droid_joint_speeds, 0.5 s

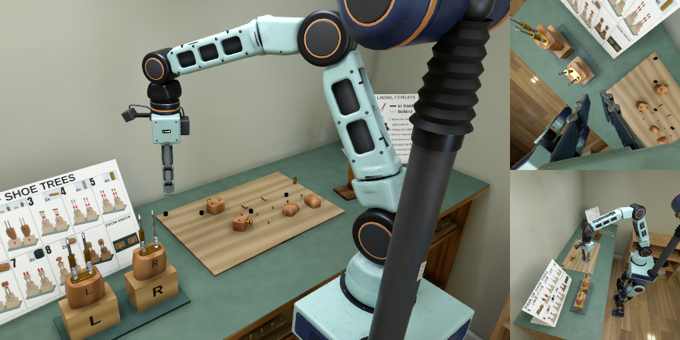R joints -9 24 21 88 -7 69 -34, 495 219 312, 1 3 -100, 90 -43 -1, 26. Torso joints 438. Base. Camera -309 594 811, 69 -55 -47, -61 -79 3

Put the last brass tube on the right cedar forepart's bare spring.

[0.50, -0.02, -0.19, 0.22, 0.21, -0.33, -0.26, 0.81, 0.000, 0.000, 0.000, 0.000]
